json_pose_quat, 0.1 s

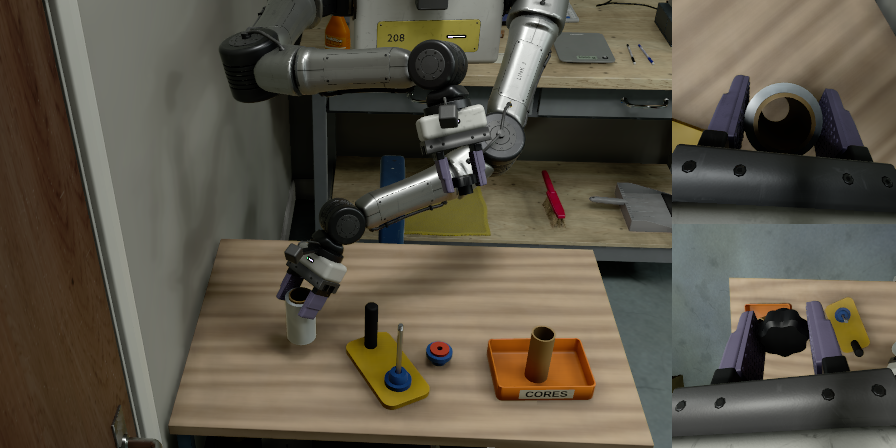R 654 -23 1334, 53 20 -82, 10 -98 -17, 38. L 511 -278 985, 39 -50 -78, -79 -62 0, 55. Base. Camera 1683 -249 2004, -81 3 -58, 4 100 -1
{"right": {"position": [0.654, -0.023, 1.334], "rotation": [0.095, -0.955, -0.027, -0.281], "gripper": 0.038}, "left": {"position": [0.511, -0.278, 0.985], "rotation": [0.145, 0.847, -0.413, 0.301], "gripper": 0.055}, "base": [0.000, 0.000, 0.000]}

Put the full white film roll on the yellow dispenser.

{"right": {"position": [0.654, -0.023, 1.335], "gripper": 0.031}, "left": {"position": [0.520, -0.263, 1.028], "rotation": [0.141, 0.852, -0.402, 0.303], "gripper": 0.052}}
